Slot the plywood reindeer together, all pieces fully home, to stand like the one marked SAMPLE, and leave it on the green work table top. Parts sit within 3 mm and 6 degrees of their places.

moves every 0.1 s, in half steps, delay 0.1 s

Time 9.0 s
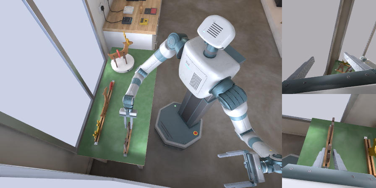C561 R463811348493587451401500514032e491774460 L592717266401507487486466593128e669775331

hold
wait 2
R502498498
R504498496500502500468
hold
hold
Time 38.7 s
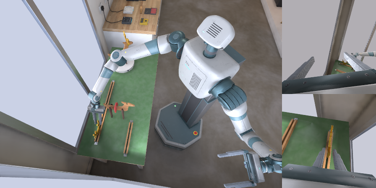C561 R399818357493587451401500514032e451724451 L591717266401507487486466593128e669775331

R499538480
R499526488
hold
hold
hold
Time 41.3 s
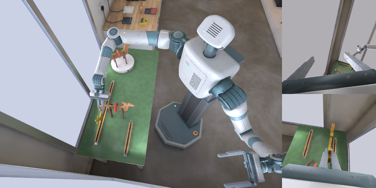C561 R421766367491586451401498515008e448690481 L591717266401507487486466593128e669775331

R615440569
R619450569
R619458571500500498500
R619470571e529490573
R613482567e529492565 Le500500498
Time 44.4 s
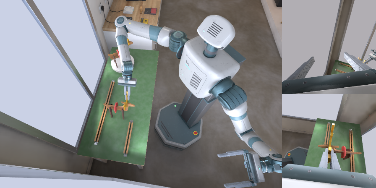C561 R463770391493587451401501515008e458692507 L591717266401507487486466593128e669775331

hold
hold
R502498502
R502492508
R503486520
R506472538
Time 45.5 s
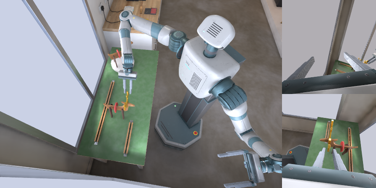C561 R464762407493587451401500515031e472688527 L592717266401507487486466593128e669775331

R478494597
R478502583
R481506565
R484508551
R488506535
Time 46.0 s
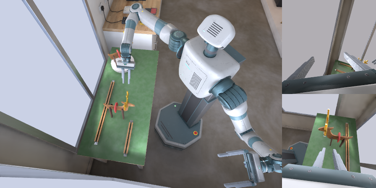C561 R459762426493587450401500515031e487688540 L591717266401507487486466593128e668775331

R493504522
R497502512
R500500506
hold
hold
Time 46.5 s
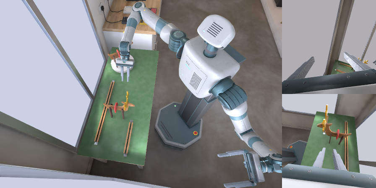C561 R458763430493587451401501515031e489688542 L591717266401507487486466593128e668775331

hold
hold
hold
hold
hold
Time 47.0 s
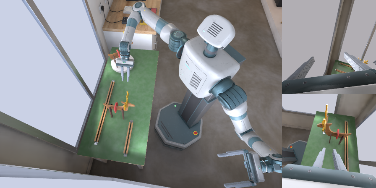C561 R458763430493587451401500515031e489688542 L591717266401507487486466593128e669775331

hold
hold
hold
hold
hold
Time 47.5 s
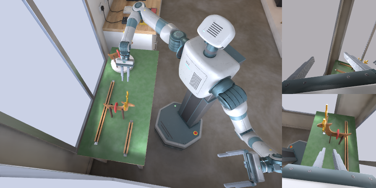C561 R458763430493587451401500515031e489688542 L591717266401507487486466593128e669775331

done
